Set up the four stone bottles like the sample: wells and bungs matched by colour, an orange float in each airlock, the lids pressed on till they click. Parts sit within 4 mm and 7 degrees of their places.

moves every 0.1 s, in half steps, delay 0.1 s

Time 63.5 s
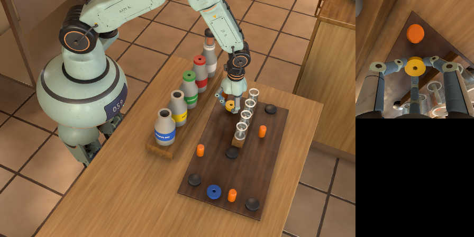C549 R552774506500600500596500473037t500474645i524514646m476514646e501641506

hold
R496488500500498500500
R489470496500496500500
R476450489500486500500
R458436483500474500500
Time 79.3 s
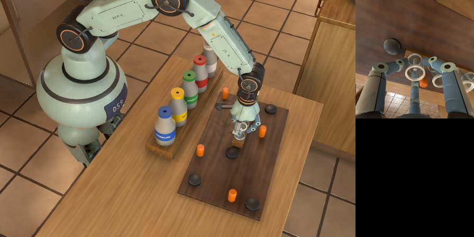C549 R557765467500600500551500586033t500476646i522512646m479512647e497641487

R496458502
R481440506500504500500
R460430513501510502500m512493495
R441426519501516502500
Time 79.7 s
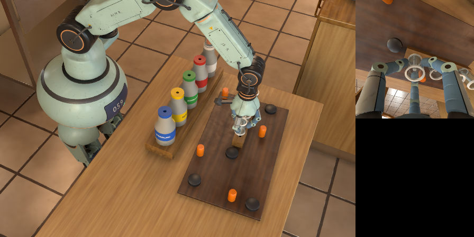C549 R555757468500600500552500585032t500477646i521512646m479512646e493636488

R429430522500518500500
R423434524500520500500
R422436525501522502500
R422436525501522502500
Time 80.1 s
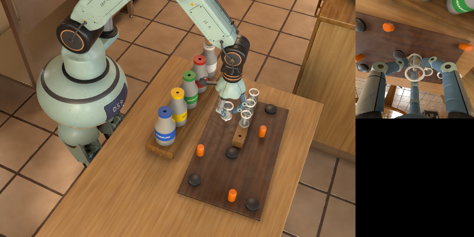C549 R541742472501600500563500578032t500477646i521512646m479512646e479620492

R420438526501520502500
R416440528501520502500
R414444528501522502500
R414450528501520502500
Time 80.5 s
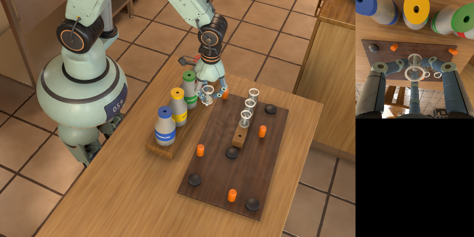C549 R523728478501600500574500567032t500477646i521512646m479512646e461607498

R416456528501518502500
R428470525501512502500
R447484519
R474494509
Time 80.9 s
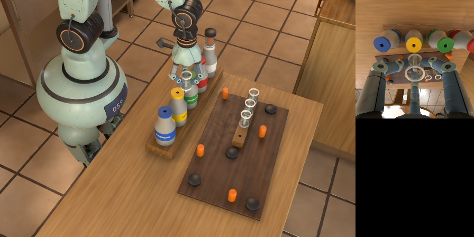C549 R506719484501600500582499557032t500477646i521512646m479512646e442600504

R492498501
R500500500501500502500
hold
R500502500
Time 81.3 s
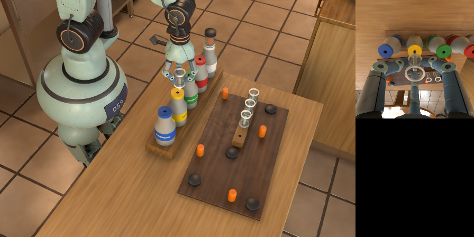C549 R502718485500600500583500556032t500477646i521512646m479512646e438599505

R494510501
R490520502
R493520503
R496516502
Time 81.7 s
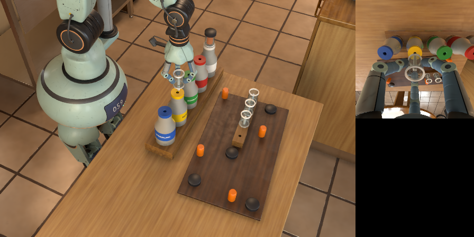C549 R501720485500600500583500557032t500477646i521512646m479512646e439600505

R498514501
R500516500
R500522500
R500526500
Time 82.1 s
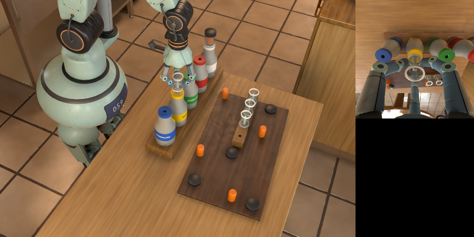C549 R501724486500600500582500557032t500477646i521512646m479512646e441600504

R500522500
R500516500
R500510500
R500504500
